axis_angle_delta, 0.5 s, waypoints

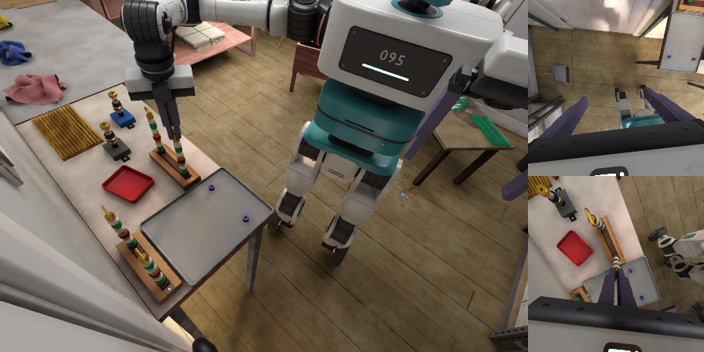R 413 -393 199, 0 0 -100, -70 72 0, 7. L 380 160 393, 0 0 -100, 0 -100 0, 128. Base. Camera 742 9 667, -56 -25 -79, -49 87 8

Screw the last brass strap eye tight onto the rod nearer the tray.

right position: 0.0 -0.1 0.0; rotation: 0.00 -0.06 1.00 1.8; gripper: 4.0
left position: 0.0 -0.1 0.0
base: 0.0 0.0 0.0
